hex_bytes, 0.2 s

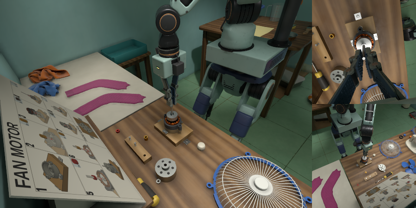R 18 410 524, 0 100 -1, 79 1 61, 7. Base. Camera 1338, -6 63 78, 100 10 0

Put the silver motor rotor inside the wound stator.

804801898800800800FF3800800800
